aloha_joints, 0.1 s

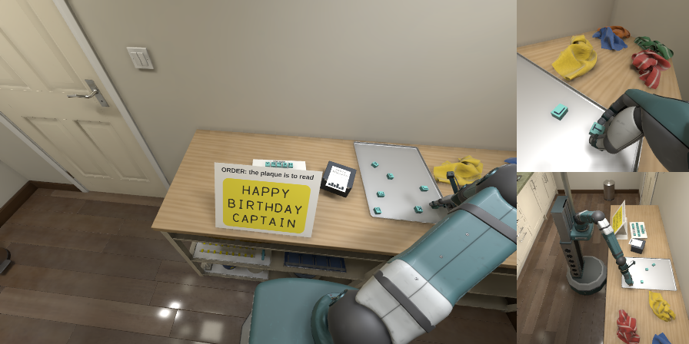R joints 49 51 86 10 45, 524 -484 24, 36 23 -90, 10 -97 -21, 10, tips 15 28 124, 15 64 126, 7 43 74. Torso joints 620. Base. Camera 16 182 747, 63 7 -77, 12 -99 0
[0.857, 0.898, 1.499, 0.183, 0.777, 0.11, 0.015, 0.028, 0.124, 0.015, 0.064, 0.126, 0.007, 0.043, 0.074, 0.620, 0.000, 0.000, 0.000]

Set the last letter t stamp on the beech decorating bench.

[0.859, 0.905, 1.489, 0.186, 0.776, 0.05, 0.015, 0.032, 0.124, 0.015, 0.060, 0.126, 0.007, 0.043, 0.073, 0.620, 0.000, 0.000, 0.000]
